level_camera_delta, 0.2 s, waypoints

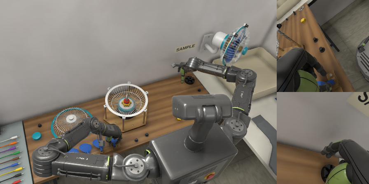R 340 1119 1119, 0 100 0, -2 0 100, 85, tips 15 -3 125, 23 97 125, 6 97 125, -10 40 66, -21 39 60. L -57 1168 653, 3 100 -5, -91 0 -41, 7, tips 15 -31 124, 16 -62 125, 7 -43 74, -10 -40 66, -22 -39 60. Base. Camera 1222, 4 76 65, 100 -6 0

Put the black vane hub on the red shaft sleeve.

R548523531500512500501t500500500i500500500m500500500r500500500l501500499 L500500500500500500499t500500500i500500500m500500500r500500500l500500500
